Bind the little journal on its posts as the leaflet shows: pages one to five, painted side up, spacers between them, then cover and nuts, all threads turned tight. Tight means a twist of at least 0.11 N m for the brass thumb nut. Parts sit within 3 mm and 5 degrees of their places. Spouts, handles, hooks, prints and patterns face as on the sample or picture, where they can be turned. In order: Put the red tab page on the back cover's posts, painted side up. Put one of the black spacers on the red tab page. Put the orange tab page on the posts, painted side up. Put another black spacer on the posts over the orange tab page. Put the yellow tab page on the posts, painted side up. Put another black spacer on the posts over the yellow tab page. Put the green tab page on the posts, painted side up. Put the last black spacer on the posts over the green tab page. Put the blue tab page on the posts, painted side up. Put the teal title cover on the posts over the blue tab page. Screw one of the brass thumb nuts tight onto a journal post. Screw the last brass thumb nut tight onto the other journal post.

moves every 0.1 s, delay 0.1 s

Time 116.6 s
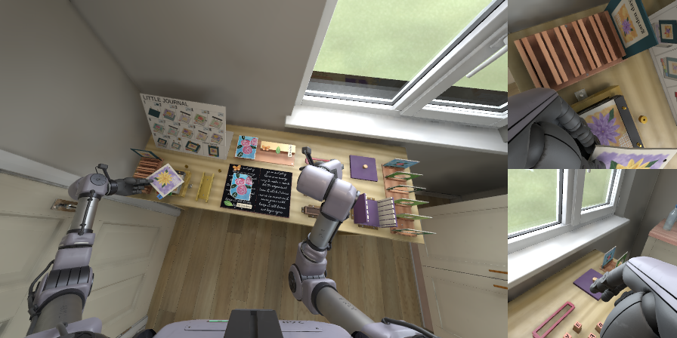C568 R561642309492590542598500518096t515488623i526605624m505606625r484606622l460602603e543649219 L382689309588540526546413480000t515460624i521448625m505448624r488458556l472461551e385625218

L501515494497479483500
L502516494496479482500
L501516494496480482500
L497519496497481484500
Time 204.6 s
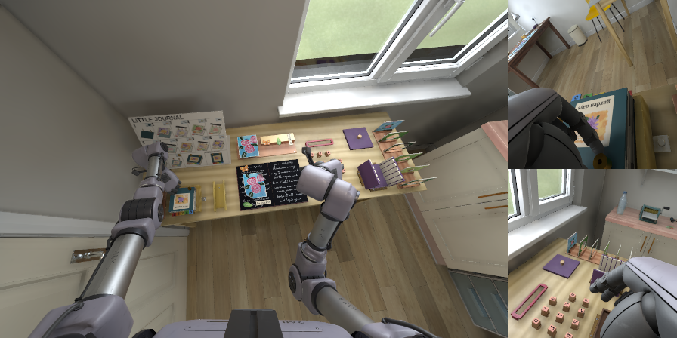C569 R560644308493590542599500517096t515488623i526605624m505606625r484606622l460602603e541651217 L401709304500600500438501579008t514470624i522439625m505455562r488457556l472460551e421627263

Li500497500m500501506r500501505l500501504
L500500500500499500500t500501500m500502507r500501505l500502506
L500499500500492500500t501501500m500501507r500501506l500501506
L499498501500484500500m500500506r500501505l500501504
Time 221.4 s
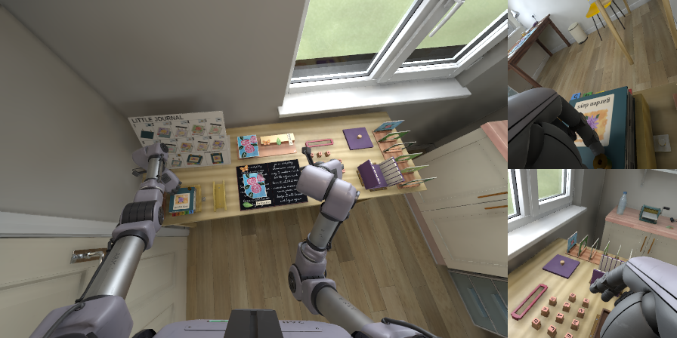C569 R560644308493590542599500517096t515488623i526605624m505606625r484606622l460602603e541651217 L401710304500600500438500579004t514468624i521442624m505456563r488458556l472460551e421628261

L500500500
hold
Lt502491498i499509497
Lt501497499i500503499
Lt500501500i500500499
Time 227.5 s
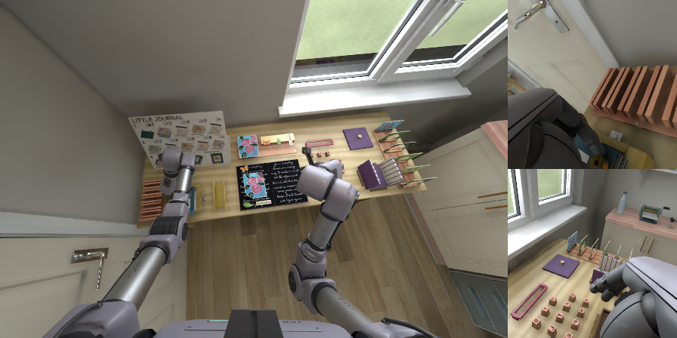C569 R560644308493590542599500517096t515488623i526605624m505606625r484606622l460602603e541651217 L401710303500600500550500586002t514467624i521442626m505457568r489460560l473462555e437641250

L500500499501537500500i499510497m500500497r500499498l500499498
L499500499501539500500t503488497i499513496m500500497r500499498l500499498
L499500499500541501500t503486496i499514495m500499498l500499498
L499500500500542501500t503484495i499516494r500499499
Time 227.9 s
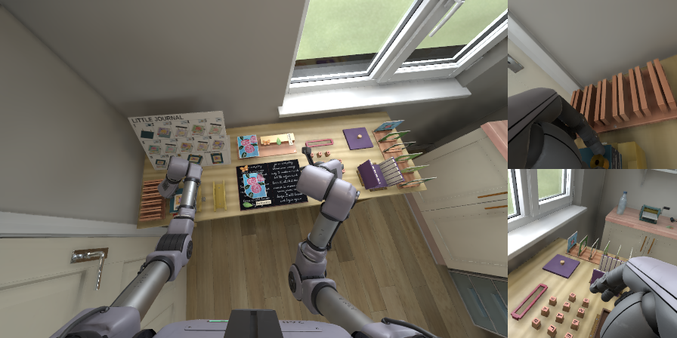C569 R560644308493590542599500517096t515488623i526605624m505606625r484606622l460602603e541651217 L400710303501600500587499550003t515467624i521441626m505457565r488459557l473462553e440648237

L499501500501541500500t503482494i499517493m500498499r500498499l500499499
L499500500501541500500t503480493i499519492
L499500499501542500500l500499499
L499500500501541500500
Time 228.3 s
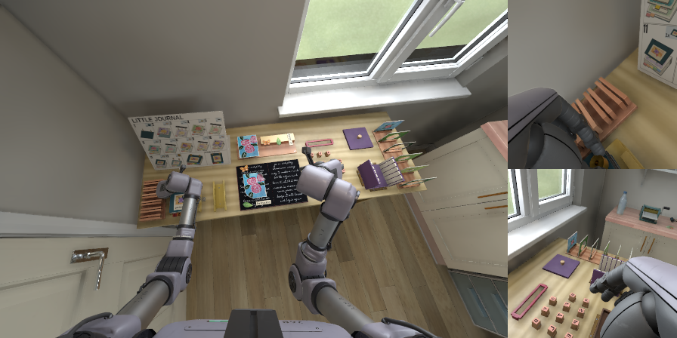C569 R560644308493590542599500517096t515488623i526605624m505606625r484606622l460602603e541651217 L400710303500600500599500489003t515467624i521442626m505455563r488457556l472461551e439652220

L498500500500542499500
L499501500500541499500
L499500501501542499500
L499500501501541499500
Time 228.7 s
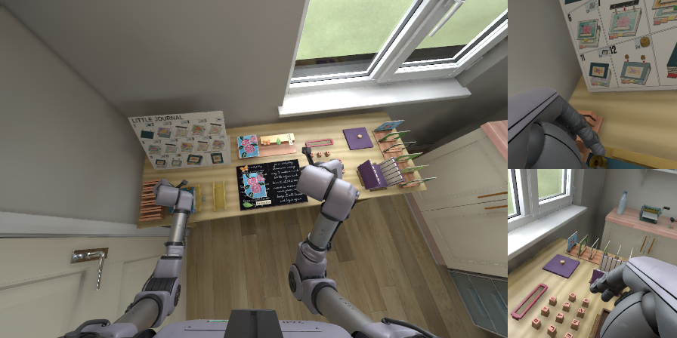C569 R560644308492590542599500517096t515488623i526605624m505606625r484606622l460602603e541651217 L400710303500600499574500433003t514466624i521442626m505455563r488457556l472460551e431653206

L499500501501542499500
L500500501501542499500
L500500502500541499500
L500500502500542499500
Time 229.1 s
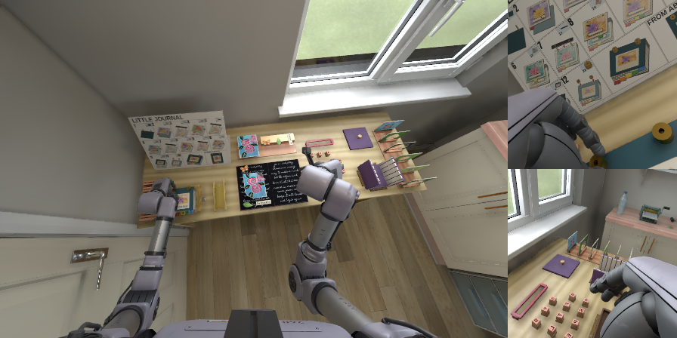C569 R560644308492590542599500517096t515488623i526605624m505606625r484606622l460602603e541651217 L400710303499600500521500402002t514466624i521442626m505455563r488457556l472460551e417649200

L500500502500542499500
L500500501500542499500
L500500501500542499500
L501500502499541498500t506481493
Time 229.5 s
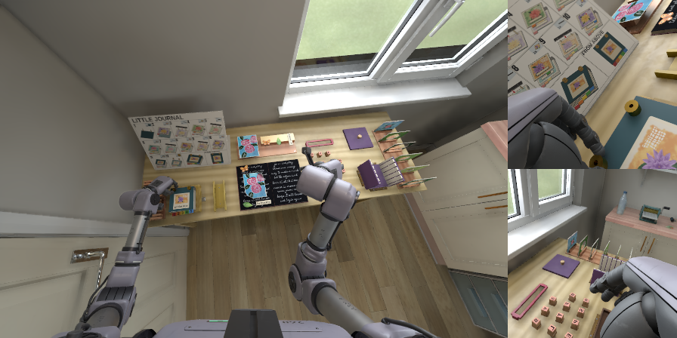C569 R560644308493590542599500517096t515488623i526605624m505606625r484606622l460602603e541651217 L400710304499600500459500409003t514466624i521442626m505455563r488457556l472460551e404643205

L501500502499542498500
L501500501500542499500
L502500500500541499500
L502500500499541499500
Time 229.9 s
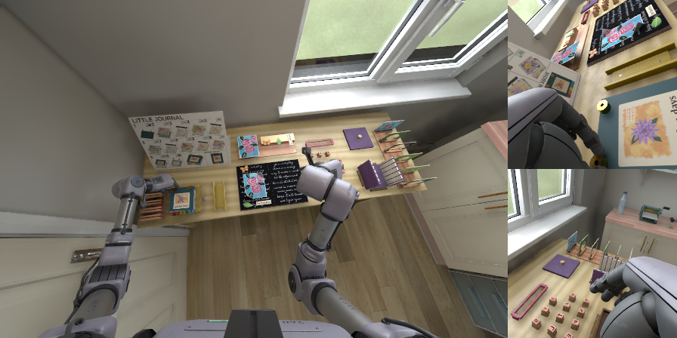C569 R560644308493590542599500517096t515488623i526605624m505606625r484606622l460602603e541651217 L400710304499600501414500450003t516466624i521442626m505455563r488457556l472460551e400640220

L502500501498542499500
L502500500499542500500
L503500500499541500500
L503500499499541500500
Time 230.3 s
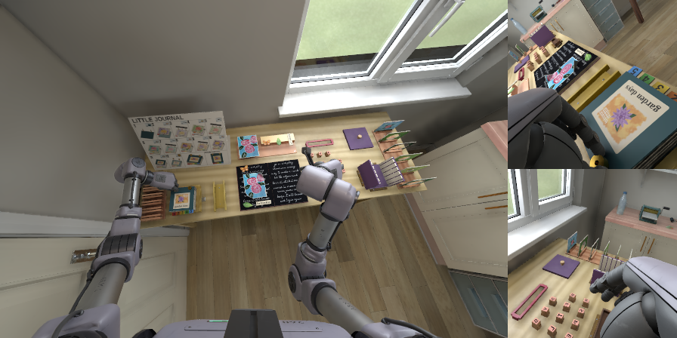C569 R560644308493590542599500517096t515488623i526605624m505606625r484606622l460602603e541651217 L400710304500600501400500509003t516466624i521442626m505455563r488457556l472460551e407636240

L503500499498539500500t502481493
L502500498498534500500
L502500498499528500500
L502500498499522501500
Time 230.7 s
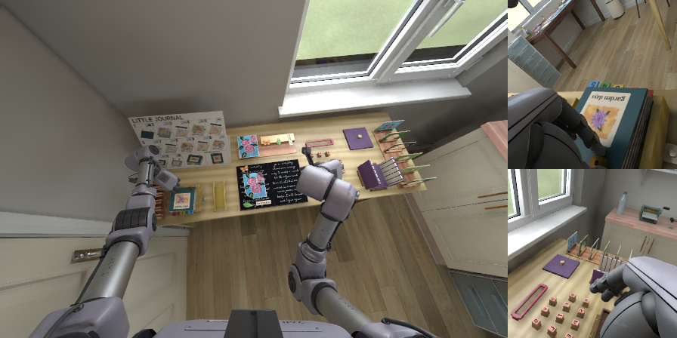C569 R560644308493590542599500517096t515488623i526605624m505606625r484606622l460602603e541651217 L401710304501600501421500561003t515466624i521442626m505455563r488457556l472460551e417630258

L501500499499515501500
L501500500500508500500
L501500500500503500500
Lt504486496i499512495
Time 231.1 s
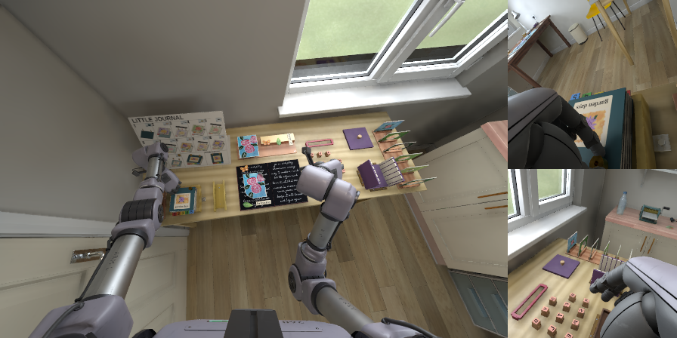C569 R560644308493590542599500517096t515488623i526605624m505606625r484606622l460602603e541651217 L401710304501600500438500579003t514467624i521443626m505455563r488457556l472460551e421628262

Lt503491498i499508497l500499500
Lt502493498i499506498
Lt501497499i500502499l500500501
Lt499499500i500501500l500501500
Lt499500500i500500499
Li500499500
Lt500500499
Lt500502499i500498500
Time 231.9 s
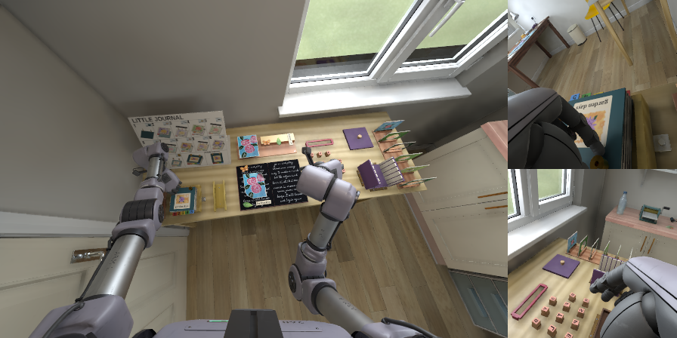C569 R560644308493590542599500517096t515488623i526605624m505606625r484606622l460602603e541651217 L401710304500600500439500579006t514469625i522440626m505455563r488457556l472460551e421628262

Lt501506500i501493500m500501503r500501503l500501503
Lt501506500i501492500m500502507r500503506l500501504
Lt501503500m500502507r500503506l500501506
Lm500501507r500502506l500501505
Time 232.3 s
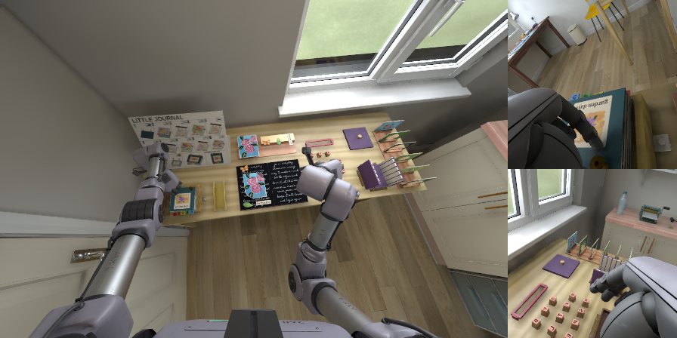C569 R560644308493590542599500517096t515488623i526605624m505606625r484606622l460602603e541651217 L401710304500600500439500579014t515474624i522434626m505456567r488459560l473461554e421628262

Lt500499500m500500505r500501505l500501504
L500500500500499500500l500501503
L501499501500492500500r500500502
L501498502500484500500i500501500m500500501
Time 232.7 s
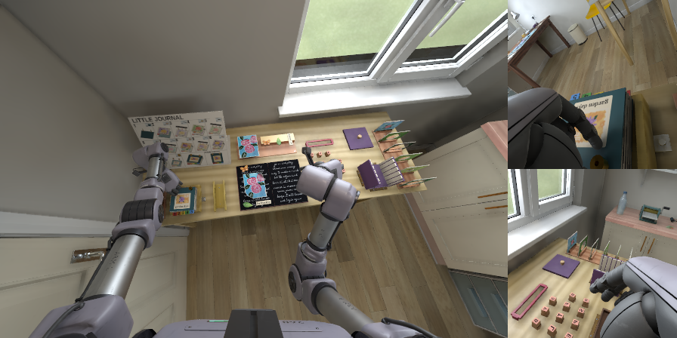C569 R560644308493590542599500517096t515488623i526605624m505606625r484606622l460602603e541651217 L402710304500600500437500578014t515474624i522432626m505457573r489460565l473463559e421628262

L500498502500475500500
L499498502500467500500i500502500
L498499501500457500500i500501500
L498499500500450500500
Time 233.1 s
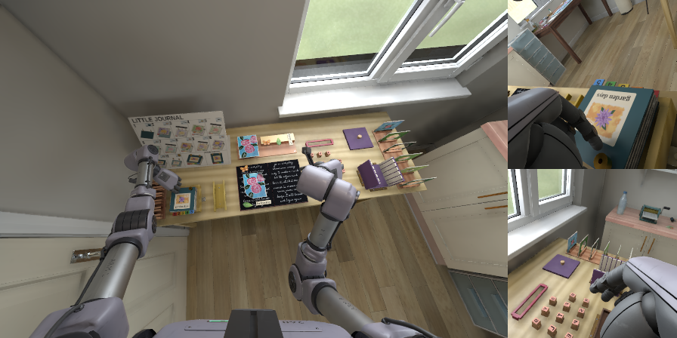C569 R560644308492590542599500517096t515488623i526605624m505606625r484606622l460602603e541651217 L402709305500600500411500545013t515474624i522434626m505457574r489460566l473463559e416631255

L498500499500446499500
L499500500501447499500
L499500500501446499500
L499500499501445500500
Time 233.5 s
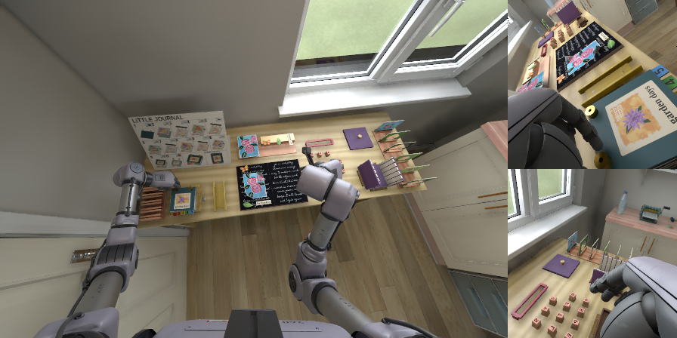C569 R560644308492590542598500517096t515488623i526605624m505606625r484606622l460602603e541651217 L401709305499600499405499468013t515474624i522434626m505457574r489460566l473463559e404638231

L499500499501445500500
L499500499502447500500
L499500499502447500500
L500500499502445500500
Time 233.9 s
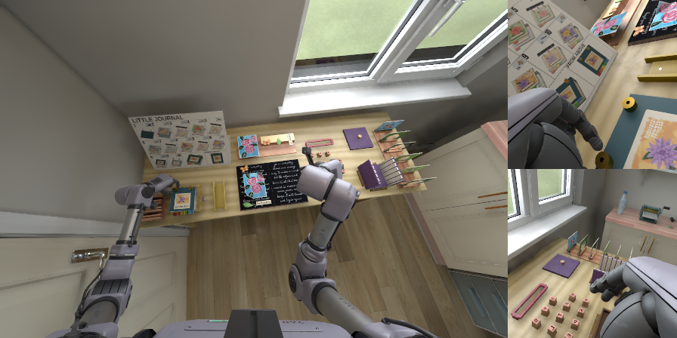C569 R560644308492590542599500517096t515488623i526605624m505606625r484606622l460602603e541651217 L400709304500600498458499409013t515474624i522434626m505457574r489460566l473463559e402642209

L500500499501446501500
L500500499501446501500
L501500499501445502500
L501500499500445502500
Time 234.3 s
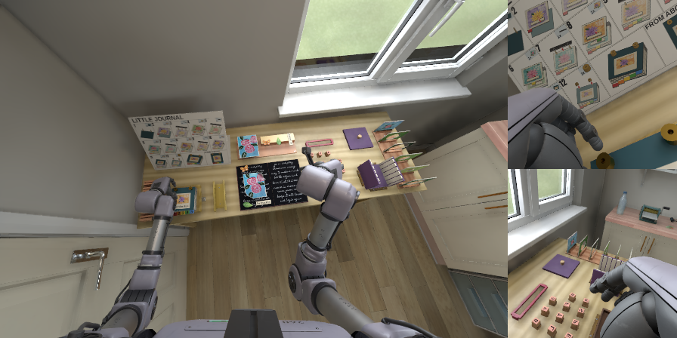C569 R560644308493590542599500517096t515488623i526605624m505606625r484606622l460602603e541651217 L400709304502600500536499407013t515474624i522434626m505457574r489460566l473463559e418649201

L501499500500447501500
L501499500500446501500
L502500500499445501500
L502500500499446501500
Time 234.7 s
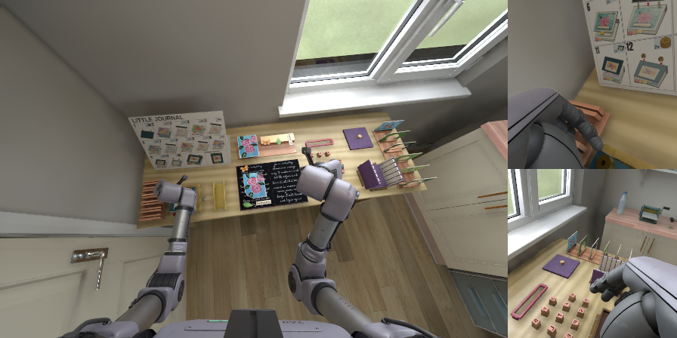C569 R560644308493590542599500517096t515488623i526605624m505606625r484606622l460602603e541651217 L400709303502600501592499461013t515474624i522434626m505457574r489460566l473463559e435653210

L502499500499446501500
L502499500498446501500
L502500501498445501500
L501500502499448501500
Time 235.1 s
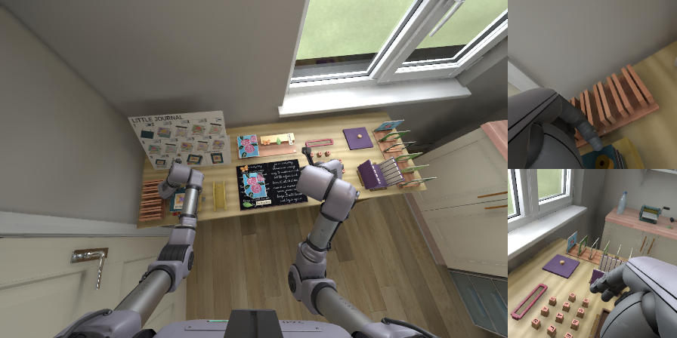C569 R560644308493590542599500517096t515488623i526605624m505606625r484606622l460602603e541651217 L401709303501600501591499541013t515474624i522434626m505457574r489460566l473463559e441650231

L501500501499454500500
L501500501499462500500
L501500500499471500500
L500500500499480500500
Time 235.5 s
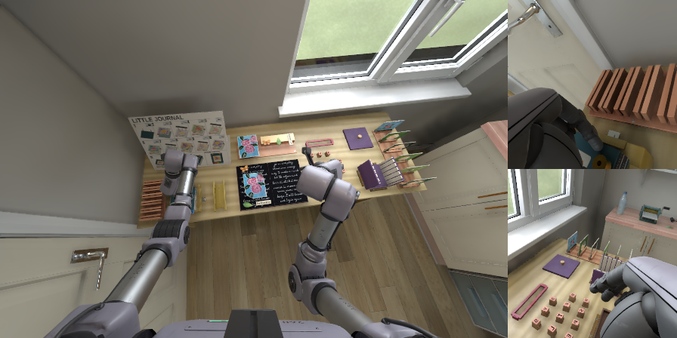C569 R560644308493590542599500517096t515488623i526605624m505606625r484606622l460602603e541651217 L402709304500600501548499588013t515474624i522434626m505457574r489460566l473463559e438641249

L500501500499489499500
hold
hold
Lt500499500i500502500
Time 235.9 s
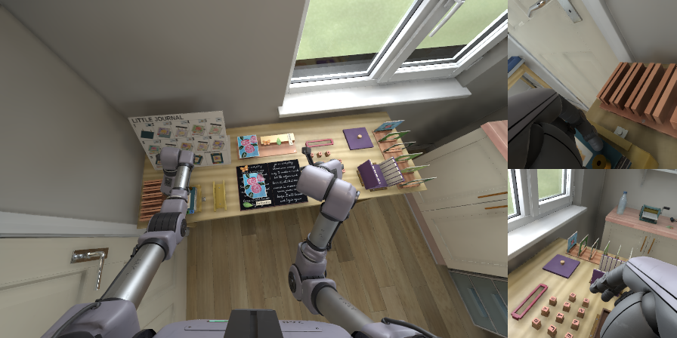C569 R560644308493590542599500517096t515488623i526605624m505606625r484606622l460602603e541651217 L402710303500600500535500594013t515474624i522434626m505457574r489460566l473463559e436638254

L500500501t500495500i500505500
hold
L501500501t500495500i500505500
Lt500496500i499505500
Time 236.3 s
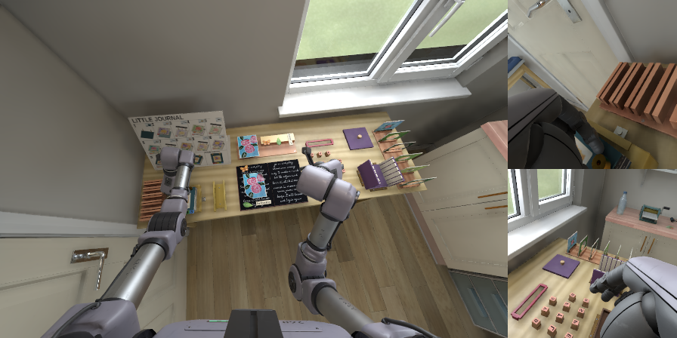C569 R560644308493590542599500517096t515488623i526605624m505606625r484606622l460602603e541651217 L402710304500600500536500593007t515470624i522438626m505457574r489460566l473463559e436638255

Lt500501500i500505500
Lt500497499i499505498
Lt501489497i499511496m500500498r500500498l500499498
Lt502482494i499514493m500500497r500500497l500500497
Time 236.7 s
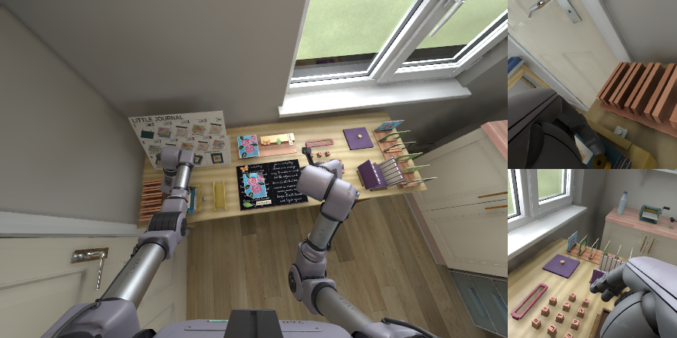C569 R560644308493590542599500517096t515488623i526605624m505606625r484606622l460602603e541651217 L402710304500600500536500593005t515469624i521441626m505457574r489460566l473463559e436638255

L500500500500502500500t503475490i498522489m500500497
L500500500500505500500t504471488i498527486m500500497r500500497l500500498
L500500500500510500500t505472488i498527486m500500497r500500497l500500498
L500500499500515500500t505480493i498520491m500500497l500500498
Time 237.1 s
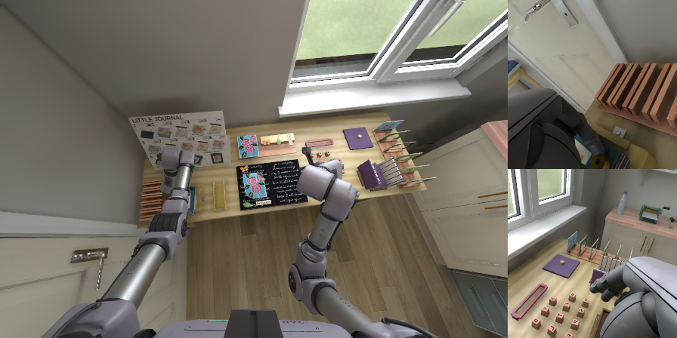C569 R560644308493590542599500517096t515488623i526605624m505606625r484606622l460602603e541651217 L402710304500600500543500590001t512466623i521442625m505457570r489460562l473462556e437639253

L500500499500520500500t506486496i499514495m500500497r500500497l500500498
L500500499500525500500t506484495i499516494m500500497l500499498
L499500499501530500500t505486495i499514494m500500497r500499497l500499498
L498500499501535500500t503484494i499516493m500500497l500499498
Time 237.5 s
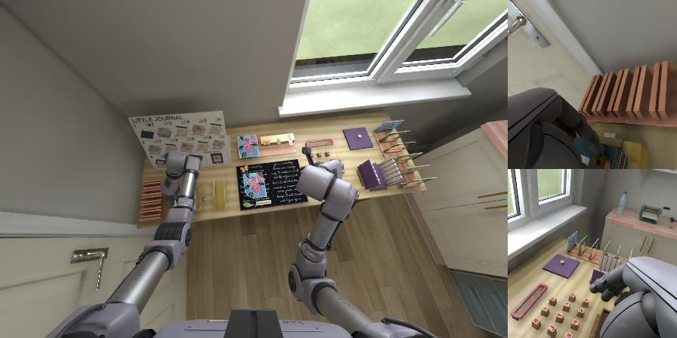C569 R560644308493590542599500517096t515488623i526605624m505606625r484606622l460602603e541651217 L402710304501600500568500573003t515467624i521442625m505457566r489460559l473462554e439643247

L498500499500537501500r500499498l500499498
L499500499500537501500t502480493i498519492m500499498r500499499
L499500499501537500500t503476491i498522489r500499499l500499499
L499501499501537500500t504473489i498525487m500499499r500498499l500499499
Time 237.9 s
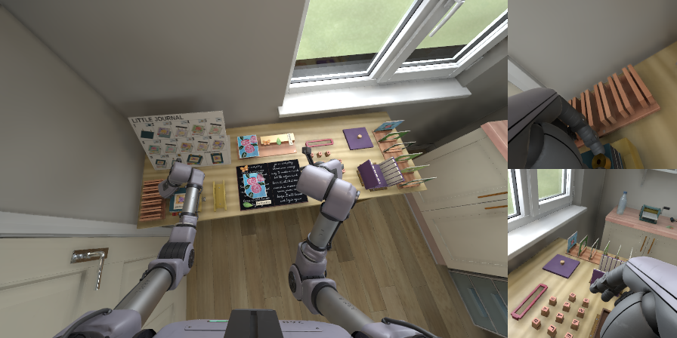C569 R560644308493590542599500517096t515488623i526605624m505606625r484606622l460602603e541651217 L401710303500600500598500520003t515467624i521442625m505456563r488458556l472461551e441651228

L498501499500538500500t505471487i498528485m500499499
L499500500500537500500t506468485i498531483
L499500500501537500500
L498500500501537499500
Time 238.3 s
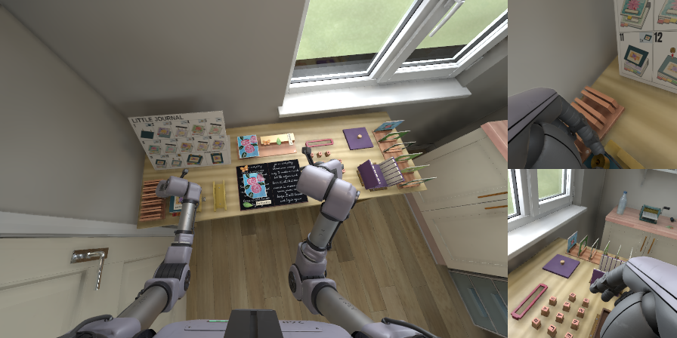C569 R560644308493590542599500517096t515488623i526605624m505606625r484606622l460602603e541651217 L400710303500600499596500471002t513466623i521442625m505455562r488457556l472460551e439653217

L498500500500538499500
L498500501500539499500
L499500501501539499500
L499500501501537499500
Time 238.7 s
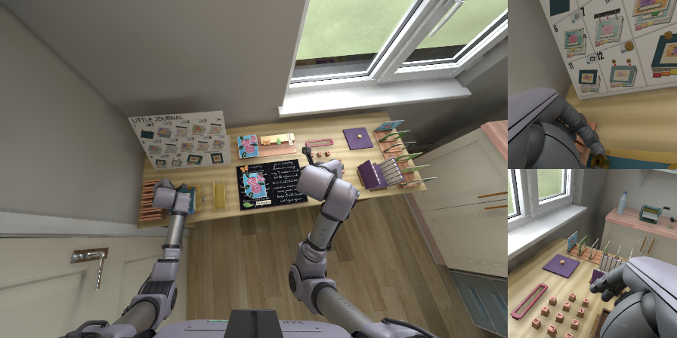C569 R560644308493590542599500517096t515488623i526605624m505606625r484606622l460602603e541651217 L400710303500600499565500424002t513466623i521442625m505455562r488457556l472460551e430653205

L499500501500538499500
L499500501500538499500
L500500502500537499500
L500500502500538499500
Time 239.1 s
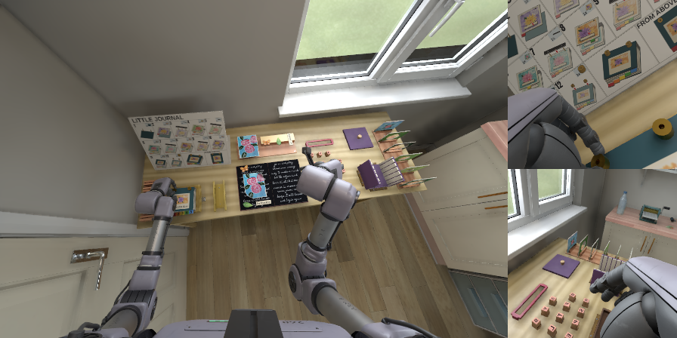C569 R560644308493590542599500517096t515488623i526605624m505606625r484606622l460602603e541651217 L400710304499600500514500401002t513466623i521442625m505455562r488457556l472460551e418649201

L500499501500537499500
L500500501500537499500
L500500501499536498500t508469485
L500499501499532498500
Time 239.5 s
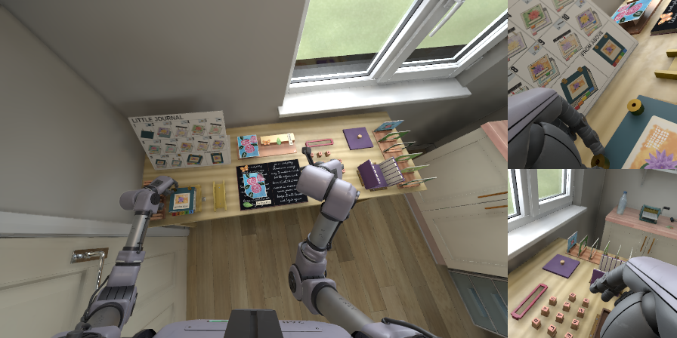C569 R560644308493590542599500517096t515488623i526605624m505606625r484606622l460602603e541651217 L400710304499600501460500408002t513466623i521442625m505455562r488457556l472460551e405644204

L500499501499528499500
L501499501499523499500
L501499501500520499500t506472488i498528485
L500500500500519499500t505480492i498521490r500500499
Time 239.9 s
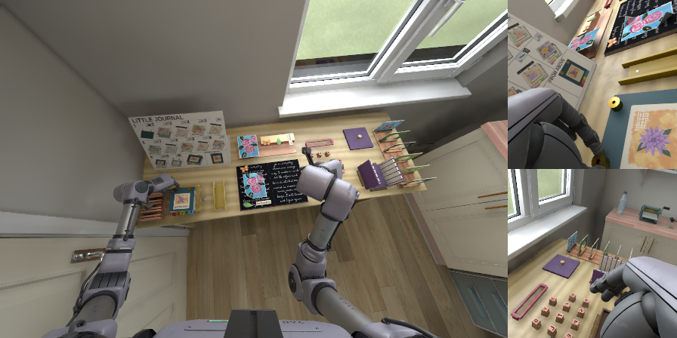C569 R560644308493590542599500517096t515488623i526605624m505606625r484606622l460602603e541651217 L400710305500600500428500431003t515466623i521442625m505455562r488457556l472460551e400641213

L500500500499518500500
L501500500499518500500t504476491i498524488
L501500500500518500500t503472488i498527485r500500501
L501500499500518500500t503469486i498530483
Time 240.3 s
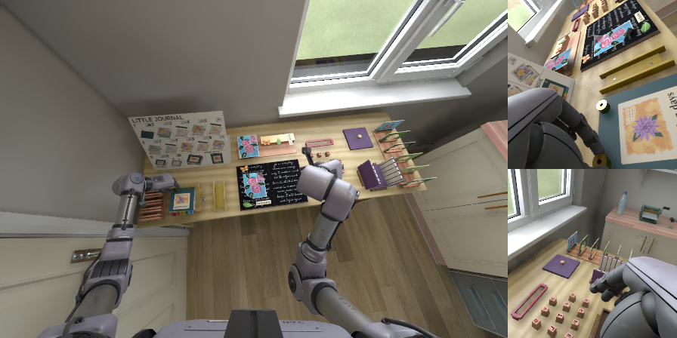C569 R560644308493590542599500517096t515488623i526605624m505606625r484606622l460602603e541651217 L400710305500600500412500453004t517467624i521442625m505455562r488457555l472460551e401640221

L501500500499519500500t503467485i497531483
L501500500499518500500
L501499500500518500500
L500500499500518500500
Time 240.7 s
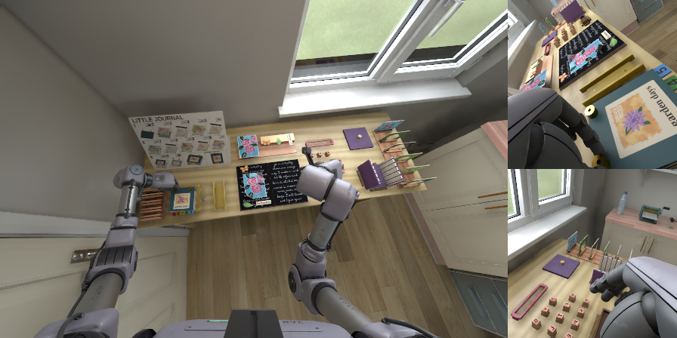C569 R560644308493590542599500517096t515488623i526605624m505606625r484606622l460602603e541651217 L401710305500600500402500479003t515466624i521442625m505455562r488457556l472460551e403639230

L501500500499519500500
L501499500499519500500
L501500500500515500500
L500500499500510500500
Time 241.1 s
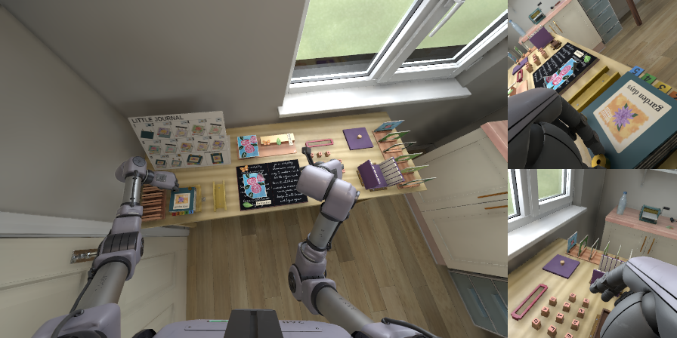C569 R560644308493590542599500517096t515488623i526605624m505606625r484606622l460602603e541651217 L401710305501600500400501506003t515466624i521442625m505455562r488457556l472460551e407637239

L500500499500507501500
L500500500500506501500
L500500500499506500500
L500500500499506500500
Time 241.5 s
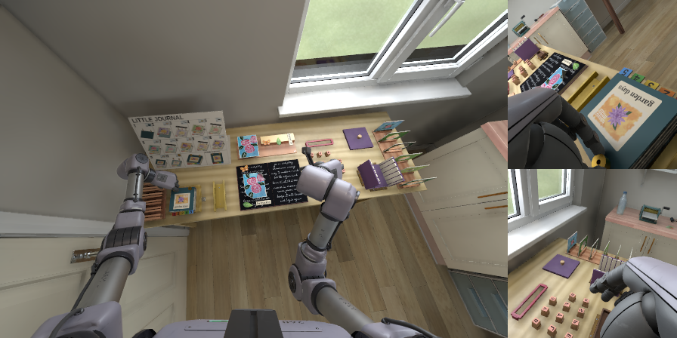C569 R560644308493590542599500517096t515488623i526605624m505606625r484606622l460602603e541651217 L401710305500600500401500517003t515466624i521442625m505455562r488457556l472460551e409636243

L500500499500509500500
L501500499500514500500
L501500500500518500500
L501499500500519500500
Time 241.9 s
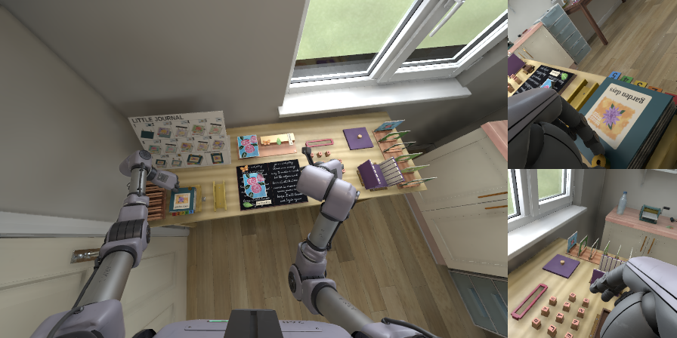C569 R560644308493590542599500517096t515488623i526605624m505606625r484606622l460602603e541651217 L401710305501600500406500533003t515467624i521442625m505455562r488457556l472460551e411634248

L501499499500514501500
L500500499
hold
hold
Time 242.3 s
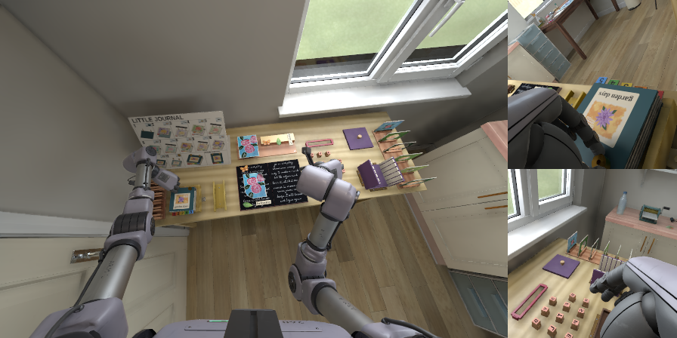C569 R560644308493590542599500517096t515488623i526605624m505606625r484606622l460602603e541651217 L401710304500600500412500547003t515467624i521442625m505455562r488457556l472460551e414632253

Lt505469486i498529483
Lt502484495i499515494
Lt500501500i500500501
Li500499500
hold
Lt500500499i500500499
